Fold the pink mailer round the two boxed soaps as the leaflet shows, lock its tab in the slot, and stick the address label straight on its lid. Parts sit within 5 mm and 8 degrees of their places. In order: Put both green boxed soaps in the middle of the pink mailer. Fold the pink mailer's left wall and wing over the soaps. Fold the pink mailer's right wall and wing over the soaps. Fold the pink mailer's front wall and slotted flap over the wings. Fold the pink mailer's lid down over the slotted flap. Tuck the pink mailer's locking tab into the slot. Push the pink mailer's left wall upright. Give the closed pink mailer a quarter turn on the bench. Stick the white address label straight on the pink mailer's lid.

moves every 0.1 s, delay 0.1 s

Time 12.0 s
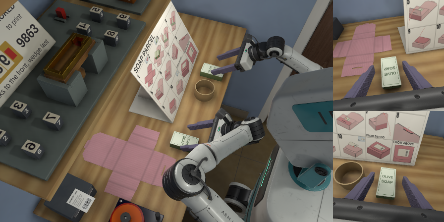C557 R549729457430566527536500593080e660720420 L514730369429566524532500595080e507663306

L500500500500501500500
hold
hold
R495509501 L495512502
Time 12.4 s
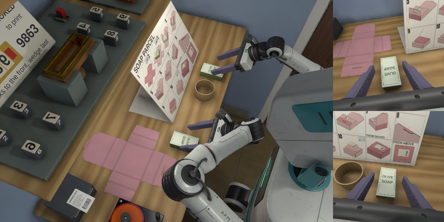C557 R549729457430566527536500593080e660720420 L514730369430566525533500594080e507663306

R491518503 L490523504500500500486
R490520503 L490525504
R493516503500500500486 L494520502500500500472
R495514502 L498512501
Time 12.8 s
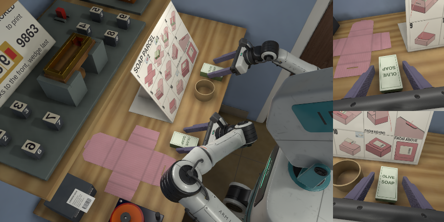C557 R546736458430567527536500593080e659720420 L510738371429566525533500594080e506667307

R497513501
R499509501
hold
L500500500500500500495
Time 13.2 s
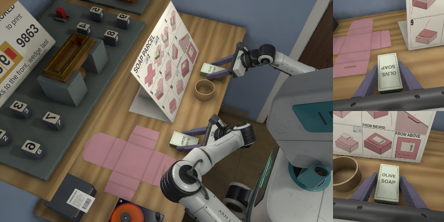C557 R545740459430567527536500593066e659721420 L510740371429566525533500594056e505669307

R500500499500500500486
hold
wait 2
R499500500500500500495
L500496500
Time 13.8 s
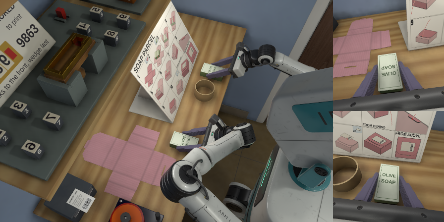C557 R545740459430567527536500593056e659721420 L510740371429566525533500594056e505669307

R500499500 L500489500
R501495500 L500478500
R500488500 L500471500
R500477500 L500480500
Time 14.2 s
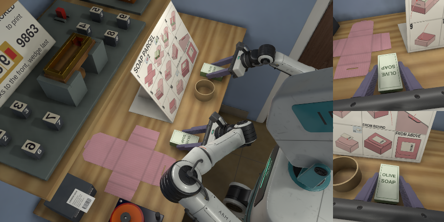C557 R545740459431567527536500593056e659721420 L510735371429566525533500594056e505666306

R500471500 L500493500500500500500
R500480500 L500499500
hold
hold
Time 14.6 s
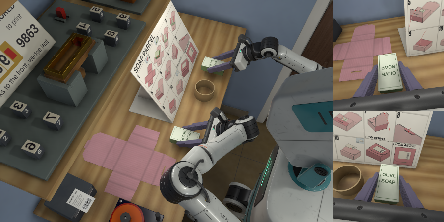C557 R545730459431567527536500593056e658717423 L510730371430567525533500594056e505664305

hold
L483493492
L466487484
L458488480
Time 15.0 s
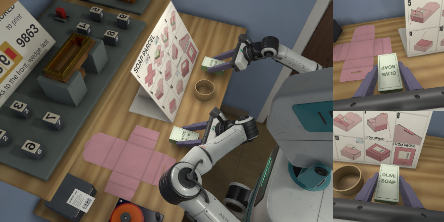C557 R545730459430567527536500593056e658717423 L507729370429566525533500594056e504663302

R500499500 L458492480e480493460
L457495479e482496460
L457497479e483499459
L457500479500501500500e486501459
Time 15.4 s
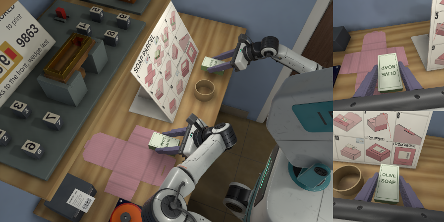C557 R545730459431567527536500593056e658717423 L489725361430567525533500594056e494660285

L457500479
L460502479
L463505480
L469509484
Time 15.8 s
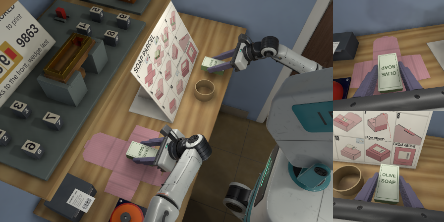C557 R545730459430567527536500593056e658717423 L470726352430567526534500594056e489662267

L476511488
L487507493
hold
hold
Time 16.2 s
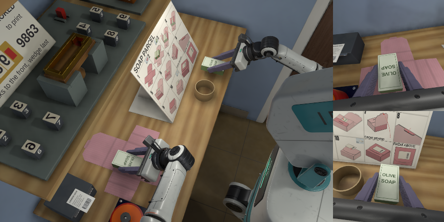C557 R545730459431567527536500593056e658717423 L459730346430567526534500594056e487666259

L501500500
R499498497500499501500 L500502500
R496491482498491505500 L501511501e499503503
R494484465495483509500 L501520502e498507506
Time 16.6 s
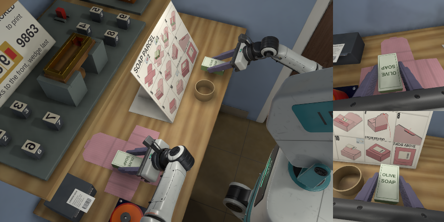C557 R545730458430566527536500593056e658718423 L459730346430567526534500594056e487666259

R492483456493480511500 L501521502e498509508
R490485452492480511500 L502517503
R488486449491479510500 L501510502
R486487447490479508500 L500506501500500500510
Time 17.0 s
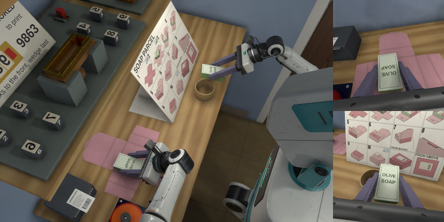C557 R541724441417556500508513599056e658724419 L460738347430567526534500594056e486669262

R484488446490480507500 L500502500500500500505
R482489445490481506500
R480490446491483504500e487490515 L501499500
R478491448492486503500 L501497500
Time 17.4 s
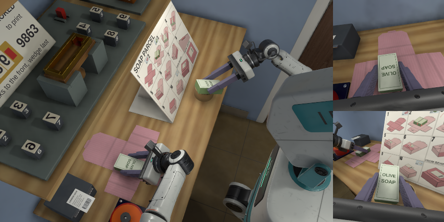C557 R534718417417544467477526594056e653726421 L460740348430566525534500594060e486670263

R475492450494489502500 L502490499
R472493452495492501500 L504483498
R470495456e469490517 L505478498
R467497459 L503477496500500499497
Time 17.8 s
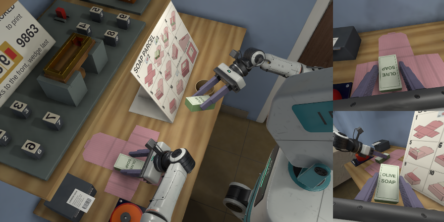C557 R523715395423538448460534585056e645718430 L461736347430566526534500594061e486668262

R463499462501503500500 L492484489500501494500
R460501465504506499500e442516502 L479495481499501488500
R456503468506511499500e432520494 L471505476498501485500
R454504473508515498500e425518487 L470511474498501485500
